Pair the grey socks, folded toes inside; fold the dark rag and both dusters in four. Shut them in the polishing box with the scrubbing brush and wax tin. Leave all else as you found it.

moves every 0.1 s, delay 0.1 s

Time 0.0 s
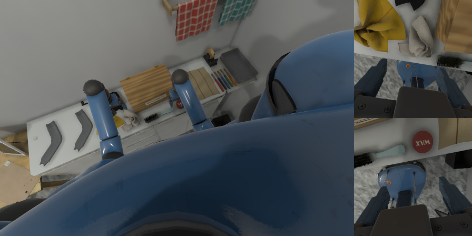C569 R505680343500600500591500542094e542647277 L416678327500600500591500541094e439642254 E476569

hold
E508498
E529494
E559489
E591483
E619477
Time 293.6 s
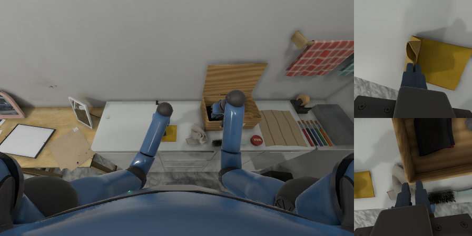C558 R555660353489596527599511503013e558647270 L474685350473595514596527499002e460646270 E500558

L518506499499499507500
L518506500499499507500
L517507499498499506500
L516508499498499505500
L514509499497500505500
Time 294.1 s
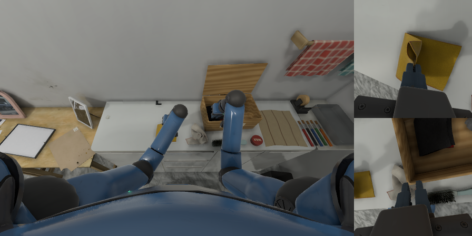C558 R555660353489596527599511503013e558647270 L484688349460591511592540500002e467643275 E500558

L512510499497500505500
L512510500498499504500
L511510500498500504500
L510510500497500504500
L509509500497500504500
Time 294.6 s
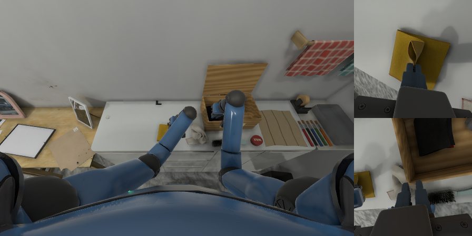C558 R555660353489596527599511503013e558647270 L491694349452588506588548499002e474639280 E500558

L508508499
L507507499499500501500
L506507499498500502500
L506506500498500502500
L506507500499500501500
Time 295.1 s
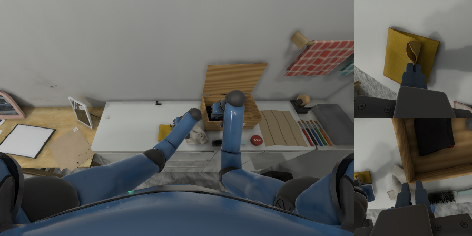C558 R555660353489596527599511503013e558647270 L495698349448585502585552497002e479635284 E500558

L505507500499500501500
L504505499498500502500
L503503500
L501502500
hold
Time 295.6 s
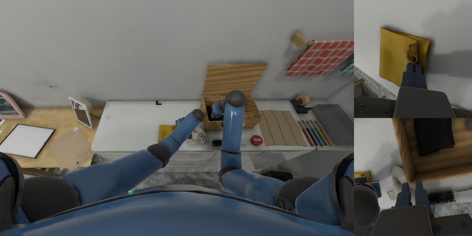C558 R555660353489596527599511503013e558647270 L498702349445584500584555495002e483632288 E500558

hold
hold
L500500499500500500511
hold
hold
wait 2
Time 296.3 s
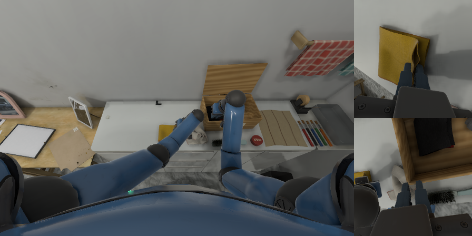C558 R555660353489596527599511503013e558647270 L498702349446584500584554495013e482632287 E500558

hold
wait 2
L501499501
L502498501
L504496501
L506496501
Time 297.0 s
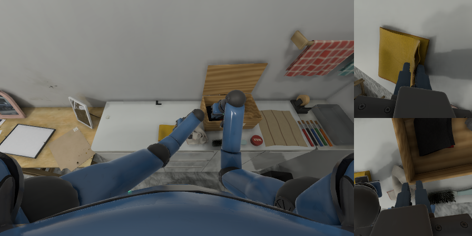C558 R555660353489596527599511503013e558647270 L499701349446584500584554495013e483631288 E500558

L507496501
L508496500
L509496500
L510496500501500499500
L509493499502500496500
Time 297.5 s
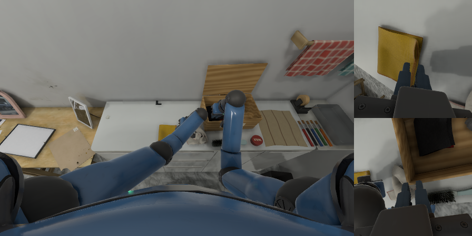C558 R555660353489596527599511503013e558647270 L503699349446584500584554495013e486629289 E500558

L507489499503500495500
L505483498503500494500
L502478497504500493500
L497477496505501492500
L491477496505502490500
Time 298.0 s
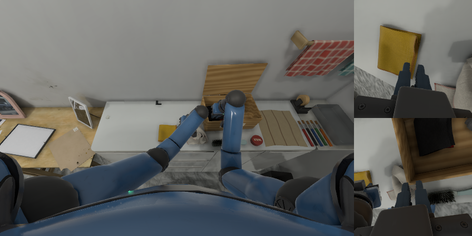C558 R555660353489596527599511503013e558647270 L506691348456589506590545498013e482634284 E500558

L480477495505503490500
L470477494505503490500
L465478494505503491500
L462480494505503492500
L461484494505503491500
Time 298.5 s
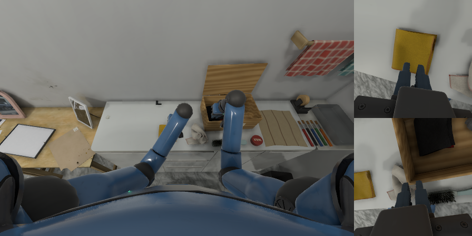C558 R555660353489596527599511503013e558647270 L492678345474595517596527497013e468644272 E500558

L461488494504503491500
L460493494504504493500
L458497493503504494500
L458500493503504495500
L458500493503505496500
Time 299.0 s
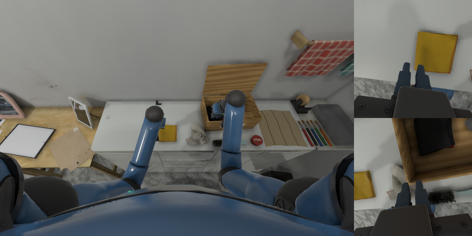C558 R555660353489596527599511503013e558647270 L470673342490596526599512491013e454649259 E500558

L458500493503505496500
L460500494502504496500
L468500495502503497500
L478500497502502499500
L489500498500501500500
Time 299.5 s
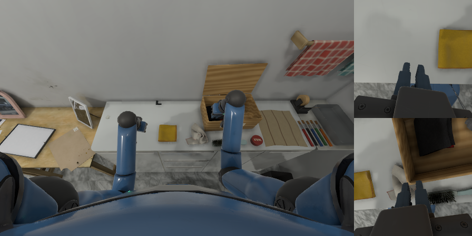C558 R555660353489596527599511503013e558647270 L450673339500595531599505484013e449651248 E500558

hold
L500500500500500500500
hold
R498500500500500500530
R491500499
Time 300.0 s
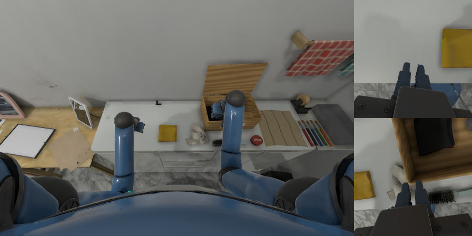C558 R555660353489596527599511503013e558647270 L448674338500595531598505483013e448651247 E500558

R482500498499500500500
R470502497498500501500
R459504496498500501500
R455506496498500501500
R455508496498500501500 L500499500
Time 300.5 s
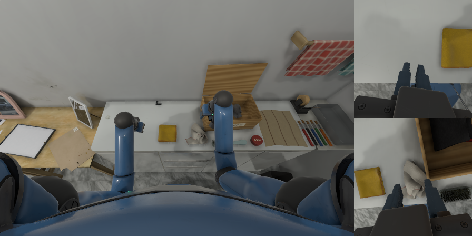C558 R540661352488596525599512502043e554647270 L448674338500595531598506483013e448651247 E500558

R457511496498500501500
R459514496497500502500
R463515497496500502500
R468515498495499501500
R474517498495499501500
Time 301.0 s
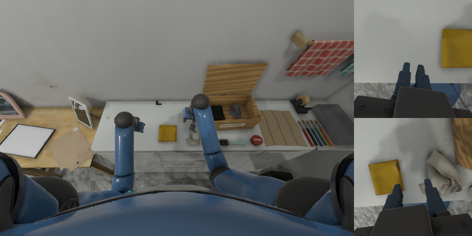C558 R518669350487597519599513501043e548646270 L448673338500595531598506483013e448651248 E500558

R477520497495500501500
R480521498495500501500
R482522498495500501500
R483524498495500501500
R485526498495500501500
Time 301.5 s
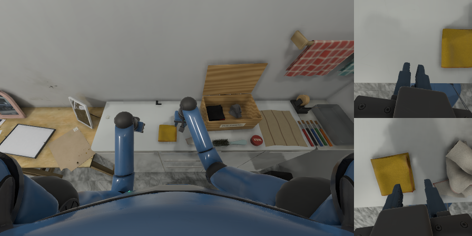C558 R506680349485599509599515500043e544645273 L448673338500595531598506483013e448651248 E500558

R486526498495500501500
R488525498496500500500
R491520499497500500500
R495514499498500501500
R497506500499500501500
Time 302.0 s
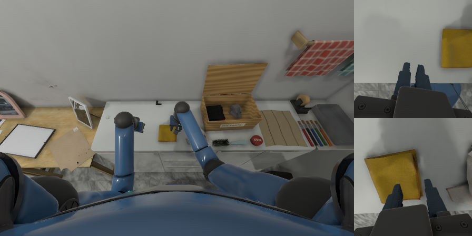C558 R499693348485599501599515499043e542644275 L448673338500595531598505483013e449651248 E500558

hold
R500499500
L500500500
R500501500
R500505500
R500509500
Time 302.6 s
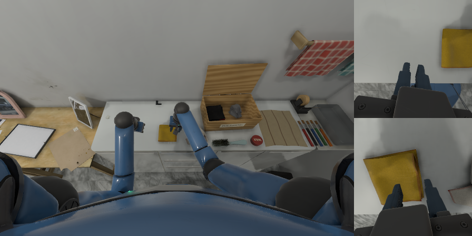C558 R499695348484599500599516499043e542644276 L448673338500595531598505483013e449651248 E500558

R500513500
R500516500
R500515499
R500511499
hold
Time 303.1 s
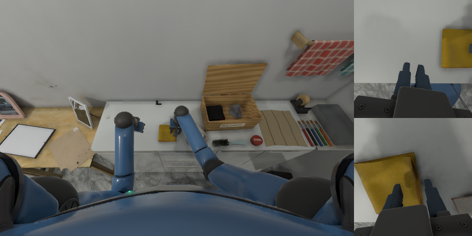C558 R499703348484599500599516499043e542644276 L448673338500595531598505483013e448651248 E500558

R500501500
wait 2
R500500500
R500501500
R500503500
R500504500
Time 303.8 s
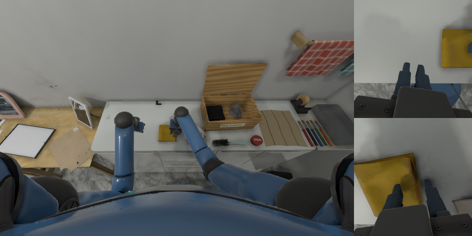C558 R499704348484599500599516499043e542644275 L448673338500595531598505483013e448651248 E500558

R500504500
R500504501500499500500
R500500500500500500500
hold
hold
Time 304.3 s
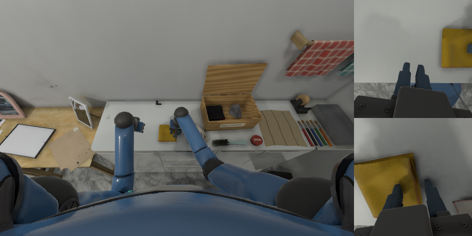C558 R499704348485599500599515499043e541644276 L448673339500595531598505483013e449651248 E500558

hold
hold
hold
R500500500500499500500
R500501501
hold
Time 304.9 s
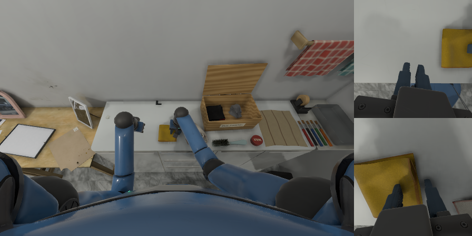C558 R499704348485599500599515499043e542644276 L448673339500595531598505483013e448651248 E500558

hold
hold
R500501501500500500493
hold
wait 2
R500501500500500500493
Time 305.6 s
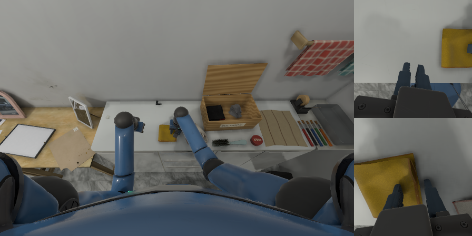C558 R499705349485599500599515500036e541644276 L448673339500595531598505483013e448651248 E500558

hold
R499500500500500500493
hold
R500500500500500500493
hold
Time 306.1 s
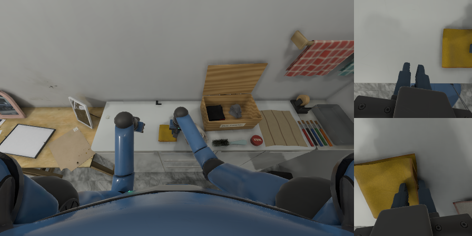C558 R499705348485599500599515499022e541643276 L448673338500595531598505483013e448651248 E500558

R500500499500500500494
hold
R500502499500500500497
hold
R500503499500500500497
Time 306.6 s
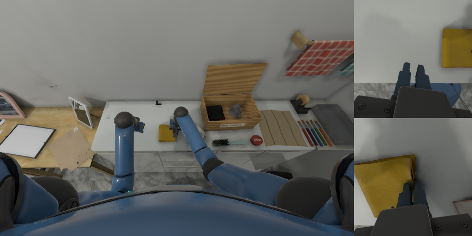C558 R499704349485599501599515499008e541644276 L448673339500595531598506483013e448651248 E500558

hold
hold
hold
R502506498499500499497
R501500500500500500500
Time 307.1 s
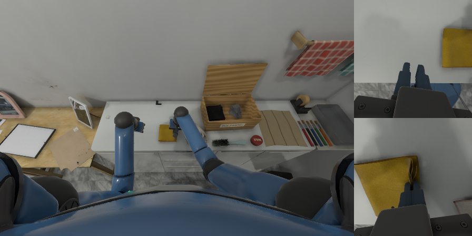C558 R498703349484599501599516500004e541644276 L448674339500595531598505483013e449651248 E500558

R502499499499500500500
R503500499499500499504
hold
hold
hold
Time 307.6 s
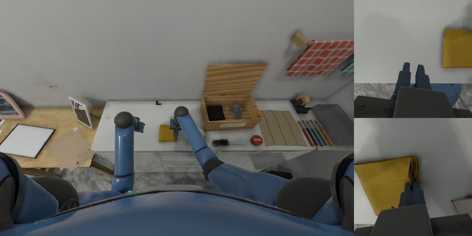C558 R499703348485599500599515499004e542644276 L448673338500595531598505483013e448651248 E500558

hold
hold
R500500500500500500512
hold
hold
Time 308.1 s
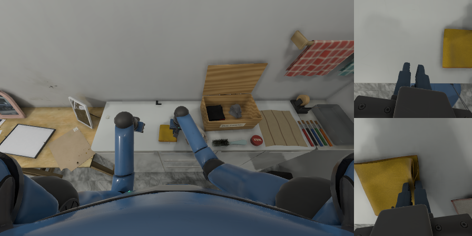C558 R499703348485599500599515499016e542644276 L448673338500595531598505483013e448651248 E500558

hold
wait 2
R502499500
R504498500500500501500
R506497500
R508495500500500501500
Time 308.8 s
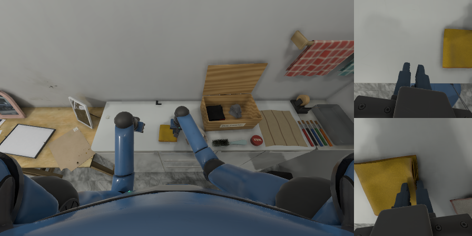C558 R500703348484599500599516500016e542644275 L448673338500595531598505483013e449651248 E500558

R508493500
R507492499
R506491500
R506490500
R504490500500500499500
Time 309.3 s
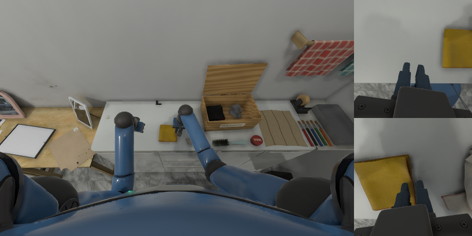C558 R504699348483599500599517500016e544644274 L448673338500595531598505483013e448651248 E500558

R502493500
R501496500
hold
R500500500
hold
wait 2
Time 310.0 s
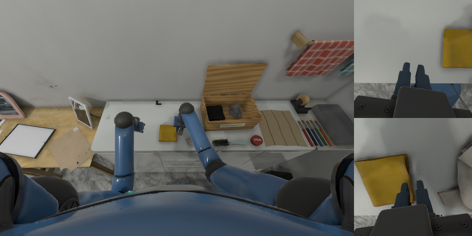C558 R505696349484599500599516500016e544644274 L448673338500595531598505483013e448651248 E500558

R496496500500500498527
R490491500501500497500
R483488500501500495500
R477488499501501493500
R473491500501501492500
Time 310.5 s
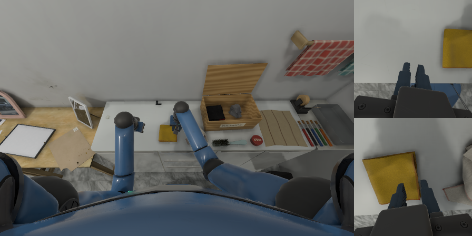C558 R500692349490600501600510499037e541643276 L448673338500595531598506483013e448651248 E500558

R471497500501500492500
R471500501500500492500
R471502500499500492500
R471504500498500493500
R473506500498500494500
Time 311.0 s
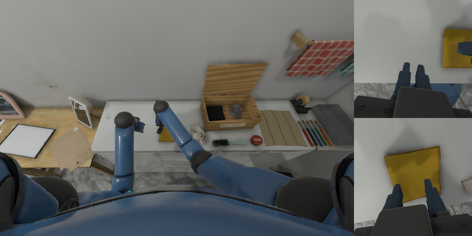C558 R484692349506600501600494499043e529637283 L448673338500595531598506483013e448651248 E500558

R479506500499500495500
R485504499500500497500
R493502499
hold
hold
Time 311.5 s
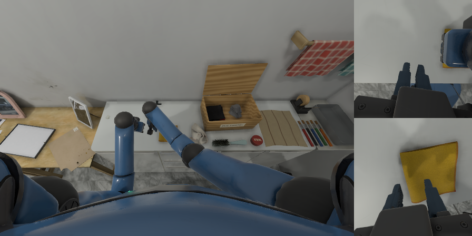C558 R476694348512599500599488499043e520630287 L448673338500595531598505483013e449651248 E500558

R500502501
R499506501
R499509500
R500512499500500501500
R500514500
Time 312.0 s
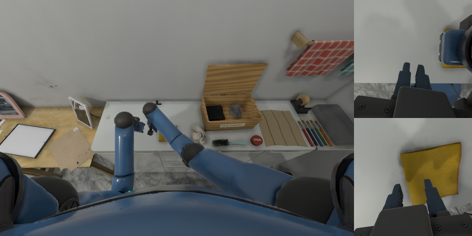C558 R475697349512599500599488499043e519630288 L448673338500595531598505483013e449651248 E500558

R501514500500500501500
R500510500
R500507500
R500504500
hold
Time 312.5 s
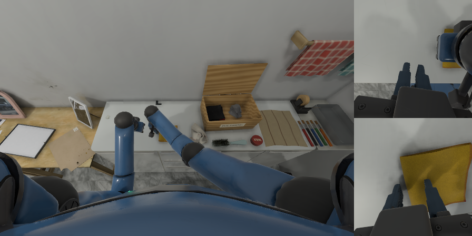C558 R475703349511599500599489499043e519630288 L448673338500595531598505483013e448651248 E500558

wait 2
R500501499
R500502499
R500503499500499501500
R500504500
R500504500500500500500
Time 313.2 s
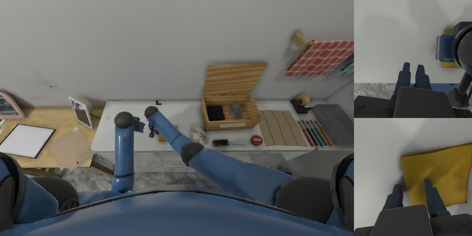C558 R475704348510599500599490500043e519630288 L448673338500595531598505483013e449651248 E500558

R500504500
R500504500
R500500500
hold
hold
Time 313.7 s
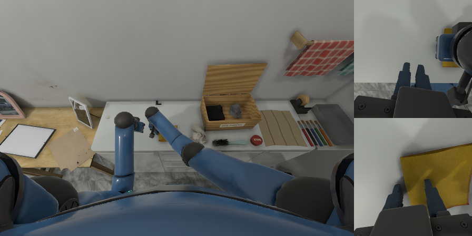C558 R475705349510600500600490500043e519630289 L448673339500595531598506483013e448651248 E500558

hold
hold
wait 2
R500501500
R500502500
hold
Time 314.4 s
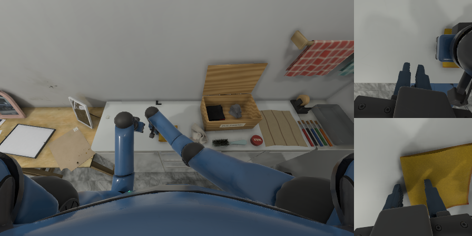C558 R475705348510600500600490500042e519630288 L448673339500595531598505483013e448651248 E500558

hold
R500502500500500500493
hold
R500502500500500499493
R501501500500500499493
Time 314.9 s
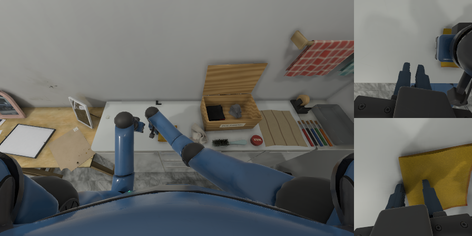C558 R475705349510600500600490500035e519630288 L448673339500595531598505483013e448651248 E500558

hold
R501501500500500500493
hold
R501501500500500500493
hold
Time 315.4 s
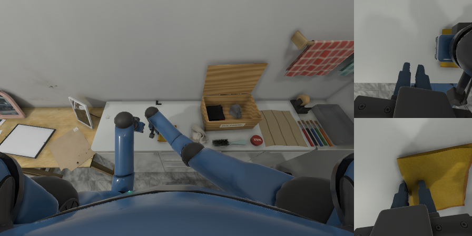C558 R475705349510600500600490500017e519630288 L448673339500595531598505483013e448651248 E500558

R501502500500500500493
hold
R502503499499500500497
hold
R501505498500500499497
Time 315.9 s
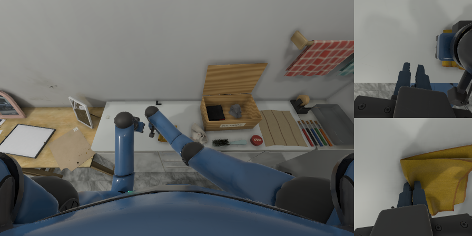C558 R475704349510600500600490500007e519629289 L448673339500595531598505483013e448651248 E500558

hold
hold
hold
R501505498499500500497
hold
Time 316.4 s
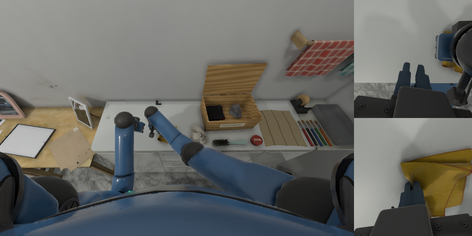C558 R475704349511599500599489500003e519629289 L448673339500595531598506483013e448651248 E500558

hold
R501505498500500504521
R501505498500500508500
hold
hold
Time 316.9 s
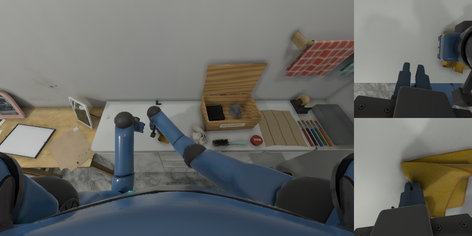C558 R475704349504600500600496500003e521631288 L448673339500595531598505483013e448651248 E500558

hold
hold
hold
hold
R500500500
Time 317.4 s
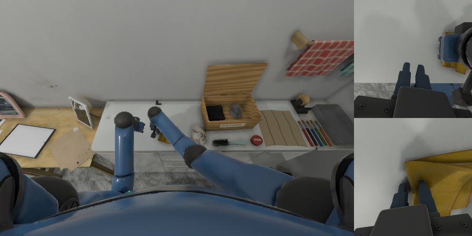C558 R475705349504600500600496500024e522632287 L448673339500595531598505483013e449651248 E500558

hold
hold
hold
R500500500
hold
hold
R500500500
R500500500500500500522
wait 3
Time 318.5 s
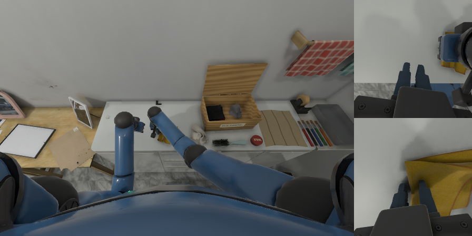C558 R475705349504600500600496500024e522632287 L448673339500595531598505483013e449651248 E500558

hold
hold
hold
hold
R501497500
R501494500
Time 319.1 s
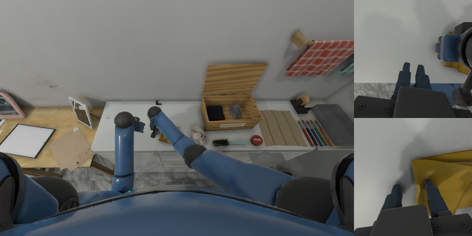C558 R475705349504600500600496500046e522632287 L448673338500595531598505483013e448651248 E500558

R501489500
R501484499500501501500
R502481499501501501500
R504481499501500501500
R511481499502500502500
